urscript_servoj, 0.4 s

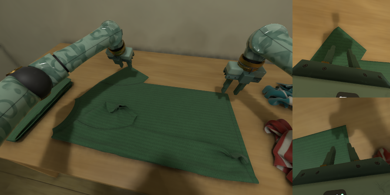R joints 93 31 -71 68 117 -121 75, 640 -246 870, 1 0 -100, -1 -100 0, 37. L joints 86 29 -62 67 85 -95 56, 725 233 869, 41 -3 -91, -9 -100 -1, 38. Torso joints 214. Base. Head 12 48. Camera 200 16 1245, 66 14 -74, 21 -98 0
servoj([1.6154, 0.5497, -1.2364, 1.1816, 2.0410, -2.1059, 1.3134]) # right
rq_move(168) # right
servoj([1.5064, 0.5004, -1.0863, 1.1666, 1.4841, -1.6550, 0.9741]) # left
rq_move(167) # left
set_torso([0.214])
set_base([0.000, 0.000, 0.0000])
set_head([0.2082, 0.8362])

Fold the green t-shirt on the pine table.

servoj([1.5991, 0.4498, -1.2159, 0.9712, 1.9575, -2.0549, 1.1711]) # right
servoj([1.5007, 0.4164, -1.1003, 1.0028, 1.3384, -1.5287, 0.9937]) # left
set_base([0.000, 0.000, -0.0002])
set_head([0.2110, 0.8362])
